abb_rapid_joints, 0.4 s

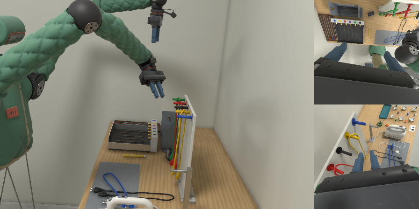R joints 133 -6 -117 90 -80 97 -49, 731 183 421, 47 -57 -68, -77 -64 0, 20. L joints -12 131 31 93 131 -99 22, 653 489 642, 0 0 -100, 0 -100 0, 110. Torso joints 647. Camera 895 -1323 760, -11 96 -25, 99 13 8
T_ROB_R: MoveAbsJ [132.6,-6.2,-117.2,89.7,-80.1,96.5,-48.7], vmax, fine, tool0;
T_ROB_R: g_MoveTo 19.7;
T_ROB_L: MoveAbsJ [-11.8,131.2,30.5,92.7,131.1,-99.4,21.9], vmax, fine, tool0;
T_ROB_L: g_MoveTo 110.0;
Set_torso [646.8];

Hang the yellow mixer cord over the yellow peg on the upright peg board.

T_ROB_R: MoveAbsJ [134.9,-5.5,-114.9,94.4,-77.6,98.2,-44.9], vmax, fine, tool0;
T_ROB_L: MoveAbsJ [-12.1,131.2,30.5,92.5,131.1,-99.3,21.8], vmax, fine, tool0;
